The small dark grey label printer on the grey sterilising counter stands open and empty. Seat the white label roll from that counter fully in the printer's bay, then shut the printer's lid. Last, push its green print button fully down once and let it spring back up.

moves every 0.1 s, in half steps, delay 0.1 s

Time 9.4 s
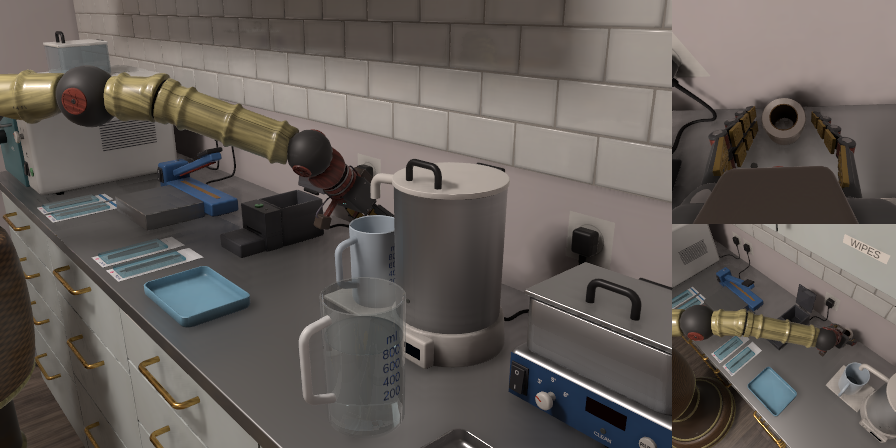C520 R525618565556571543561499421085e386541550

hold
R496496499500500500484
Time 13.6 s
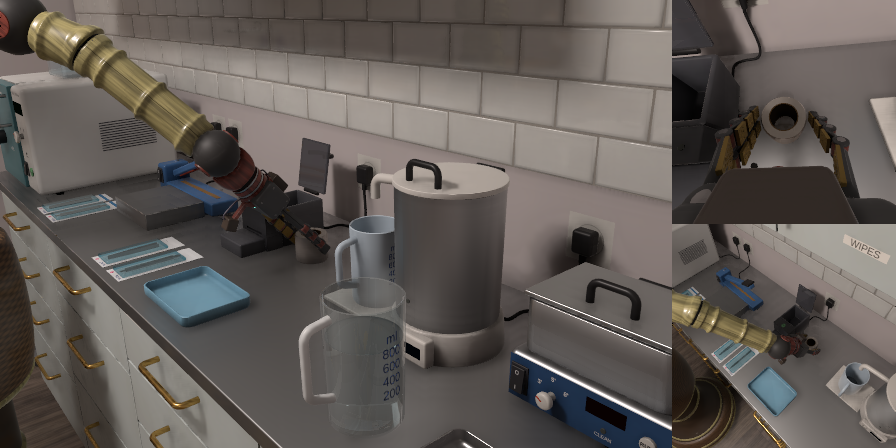C520 R483618559552577538556502417079e360507550

R499488502488520528500
R499488502487520530500
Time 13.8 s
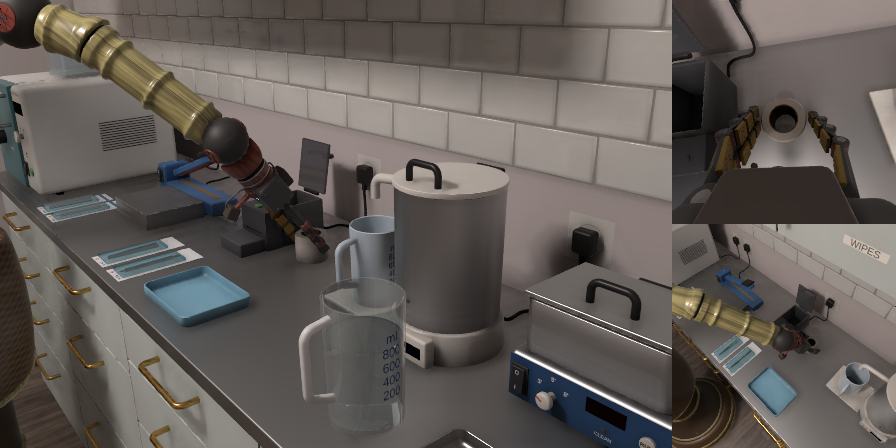C520 R483618559547583531551504414079e362505552

R499488502488520531500
R500488500488520531500
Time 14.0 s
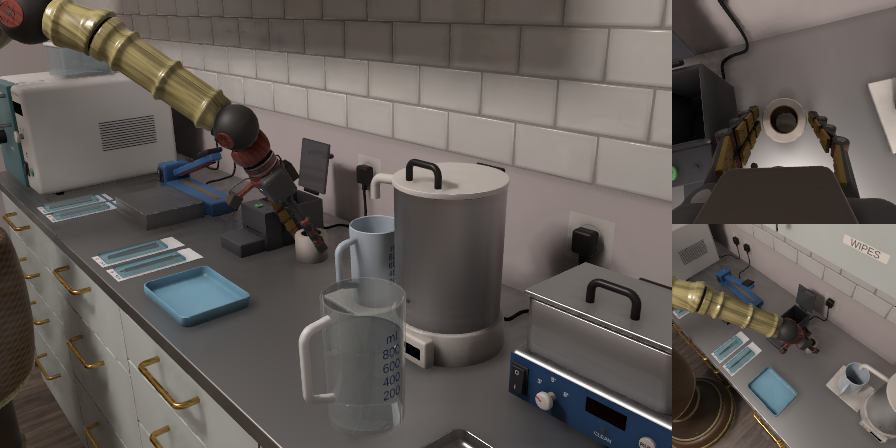C520 R483617560540588524544505410079e364504554

R498490499489520529500
R497490501488520528500
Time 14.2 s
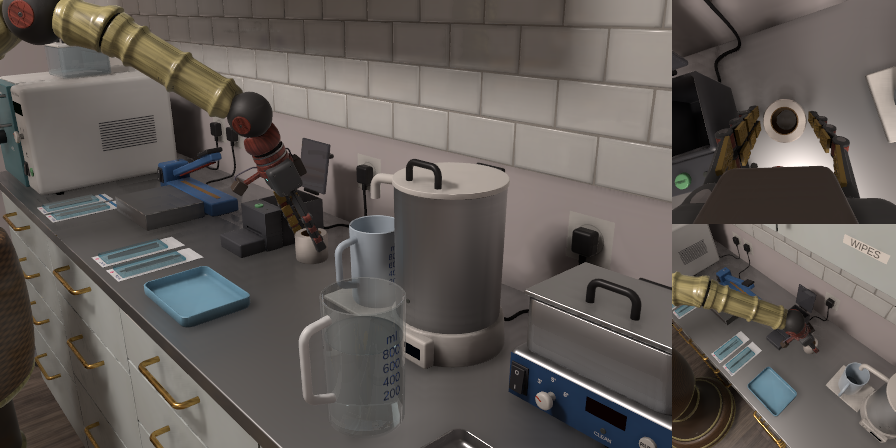C520 R483616560531593518537506407079e367505556

R497488501487520530500
R499488502487520530500
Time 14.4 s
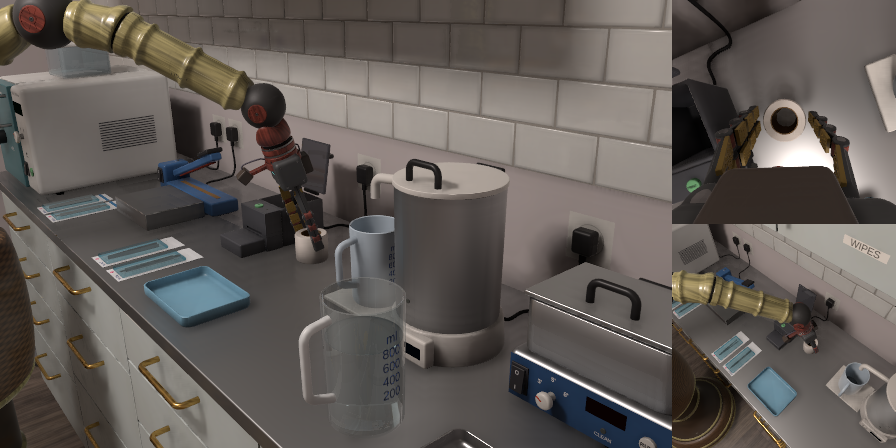C520 R484615560523596512530505405079e370507558

R498490499489520526500
R497492501491516523495
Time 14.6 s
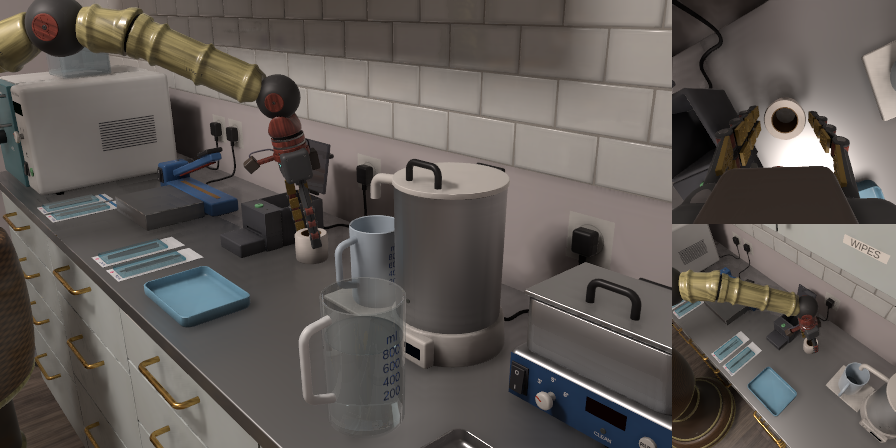C520 R484614560513599506523503403079e374511560

R496492499493512517500
R496492499496508512500
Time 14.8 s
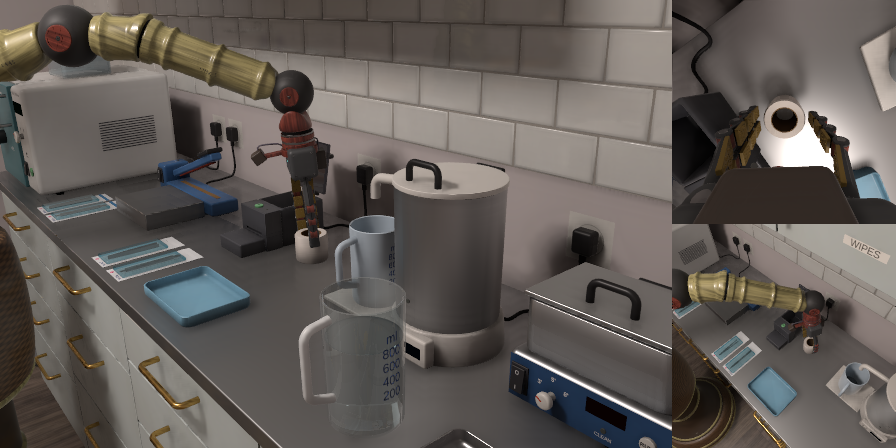C520 R484614560505600502517501401079e378516562

hold
hold
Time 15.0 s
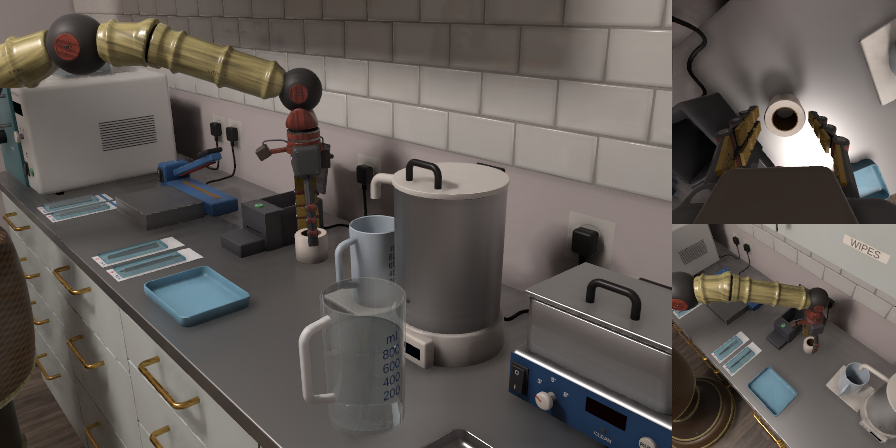C520 R484613560501600500514500401079e380519562

hold
R496498499500500500486
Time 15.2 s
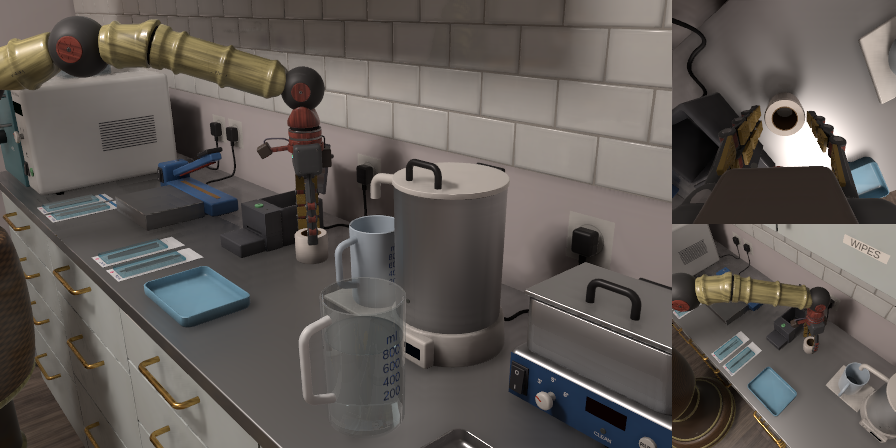C520 R484613560500600500513500401074e381520562

hold
R498498499
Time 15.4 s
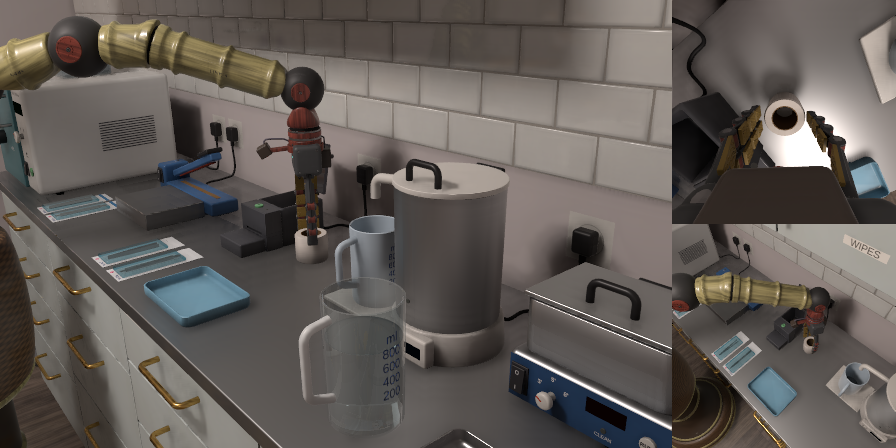C520 R484613560500600500513500401071e381520562

hold
hold
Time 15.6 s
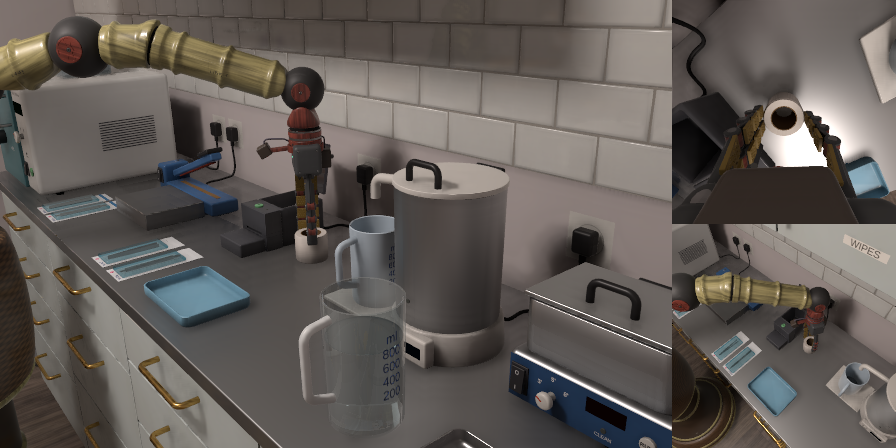C520 R484613560500600500513500401064e381520562

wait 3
R497486498
R497472501
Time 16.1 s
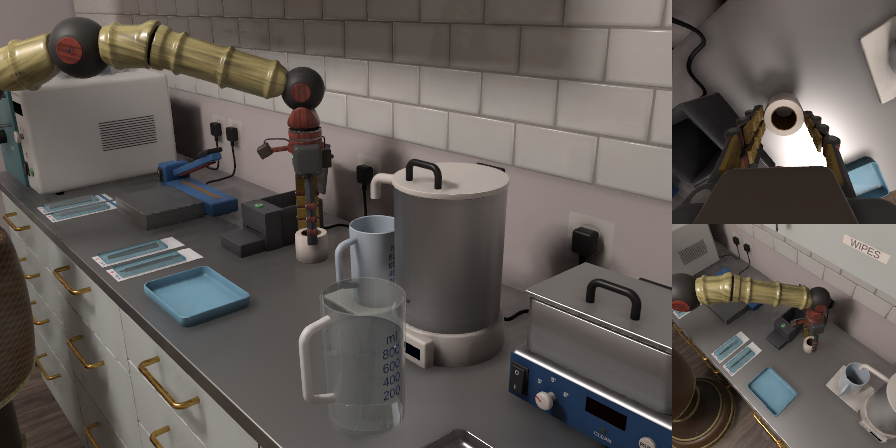C520 R484613560500600500513500401064e381520562

R496442502501504498500
R494420505501508498500
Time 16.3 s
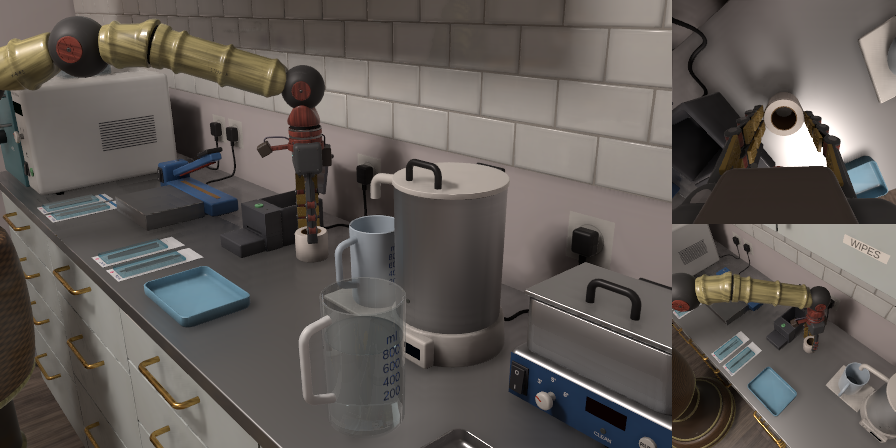C520 R484611560500600500513500401064e380520562

R490402510500512500500
R487402518500518500500
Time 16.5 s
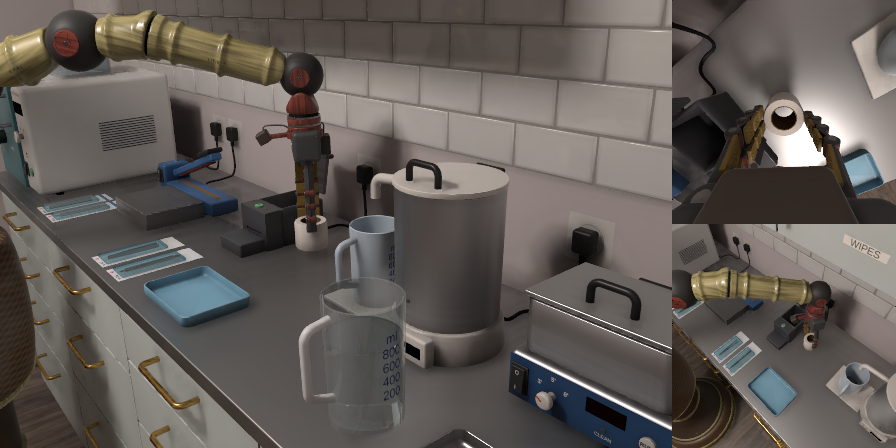C520 R484604561500600501511500401064e379516563

R482420534500522500500
R475440553500522500500
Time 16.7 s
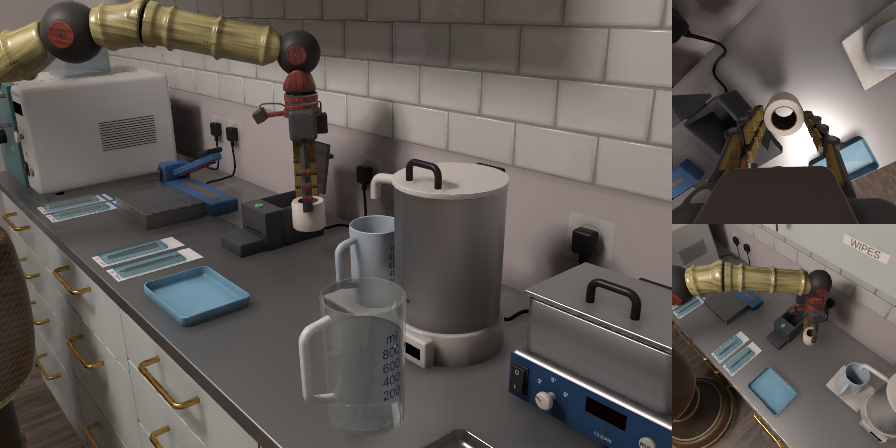C520 R483594562501600500505500400064e377513564

R466468574500522500500
R461486585500522500500
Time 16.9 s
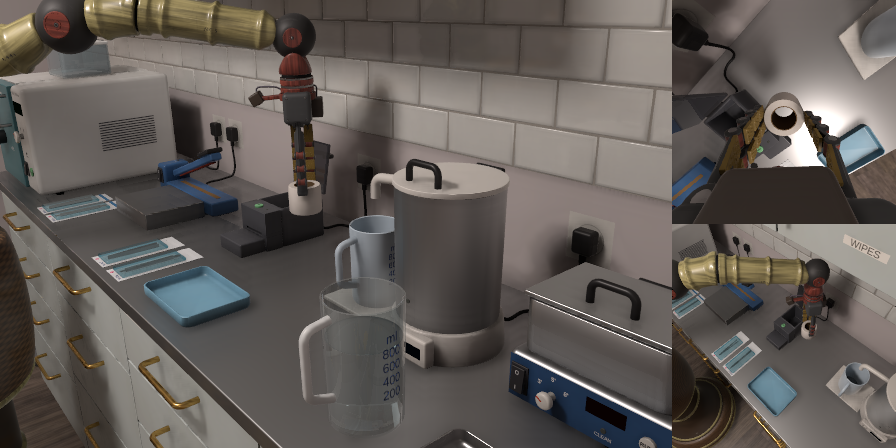C520 R481588567501600500497500400064e375508566

R457498590500522500500
R460498586502520501500
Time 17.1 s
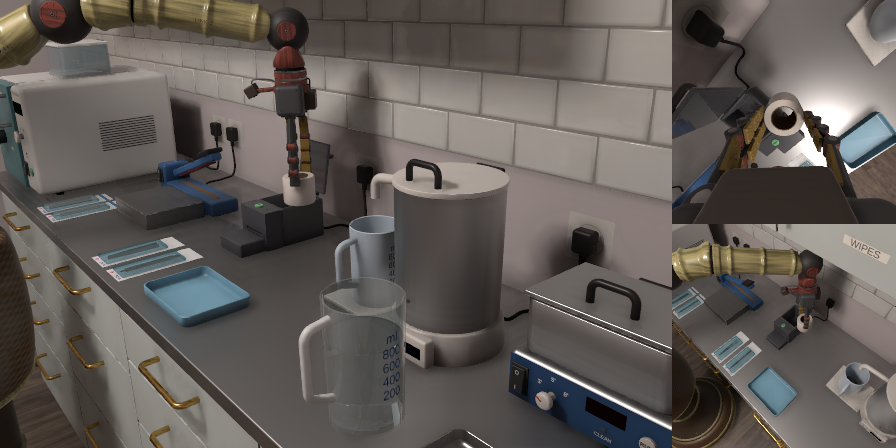C520 R477587576501600500489500401064e371504570

R468498568502516501500
R475500546502510501500
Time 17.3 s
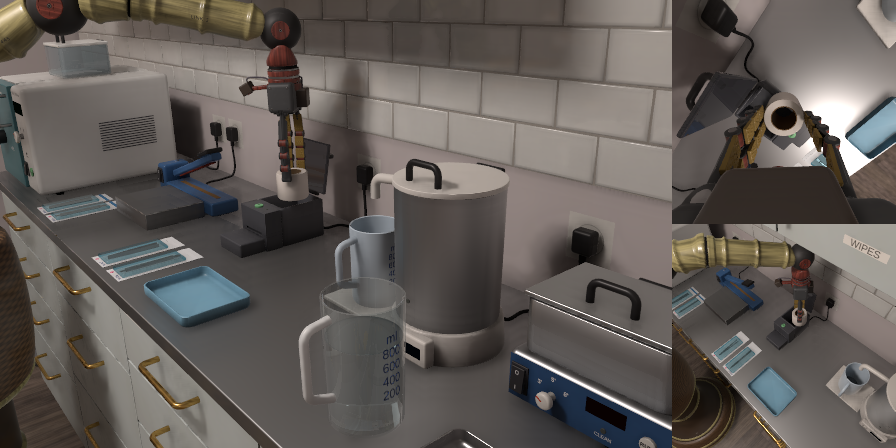C520 R473587585501600499482500402064e368501574

R487496523
R493496507500502500500
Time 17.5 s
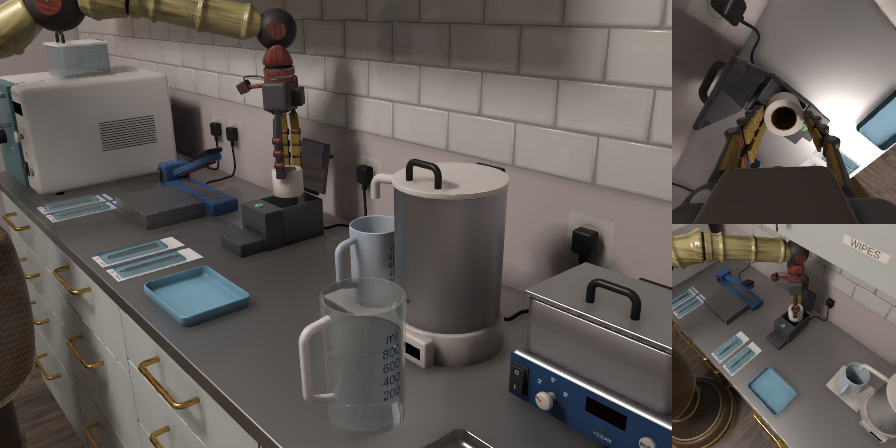C520 R470588591501600499478500403064e367500577

hold
hold
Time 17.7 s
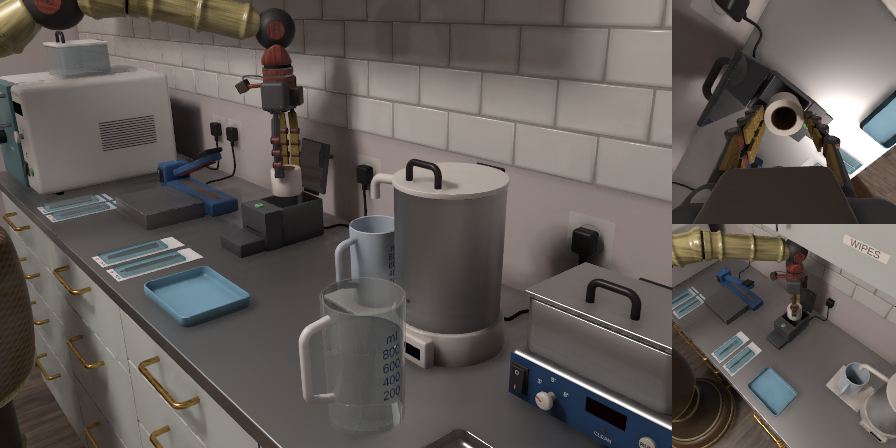C520 R470588592500600500477500403064e367499577

R501506503503504499500
R503518507503506499500
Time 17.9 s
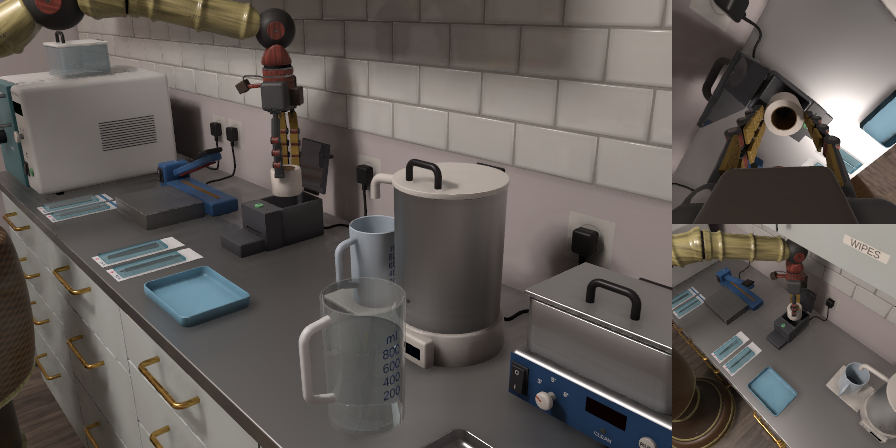C520 R470588592500600499477499403064e367499577

R504540505
R502552501500502500500
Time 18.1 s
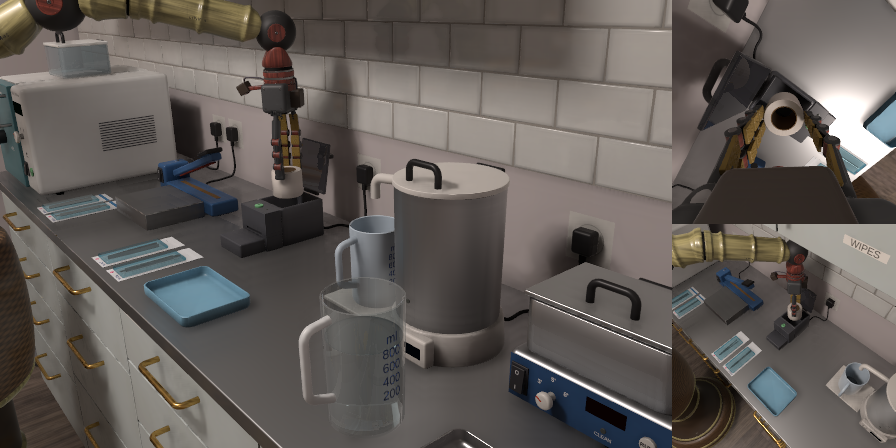C520 R470590593501600500475501403064e367500577

R497554498
R495544497
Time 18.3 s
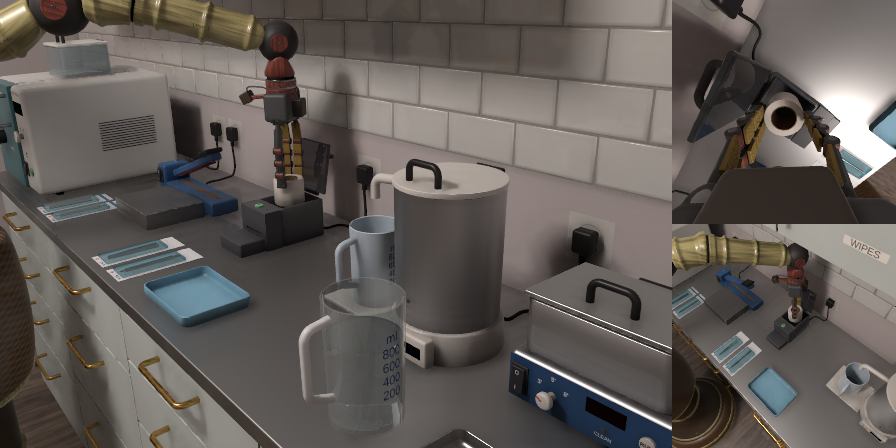C520 R471595593500600500474500403064e369503578

R495536497
R497534498
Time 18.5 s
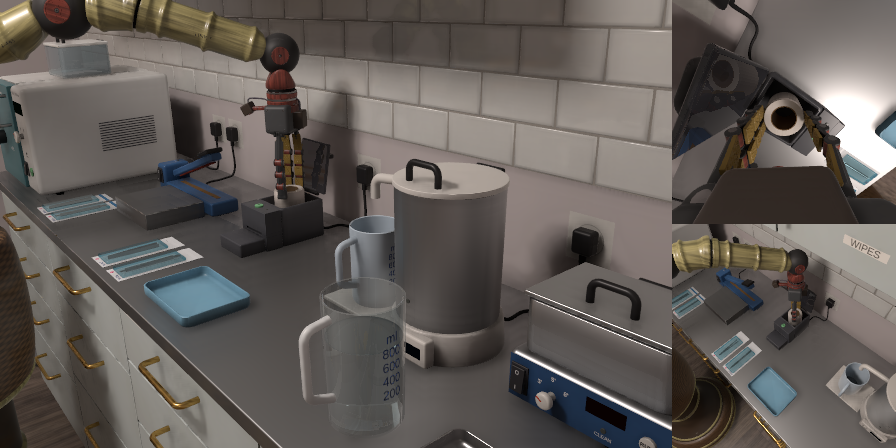C520 R471601593500600500474500404064e369504578

R498534499
R497540498
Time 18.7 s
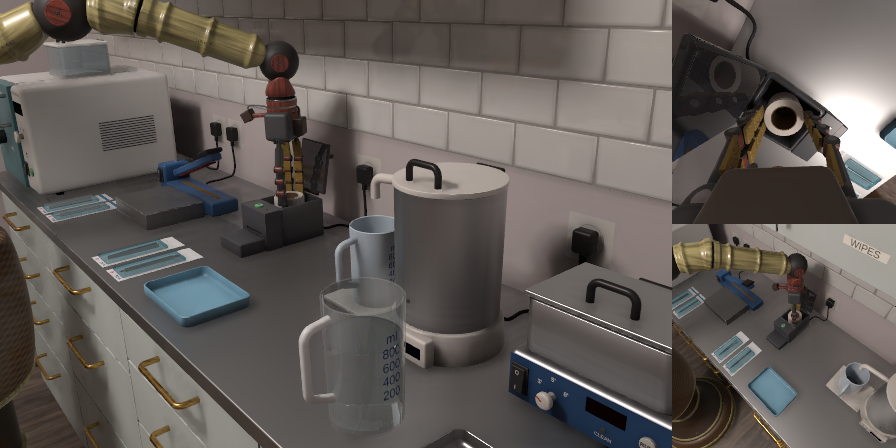C520 R471604593501600501474501404064e370505578

R498552499
R499532502
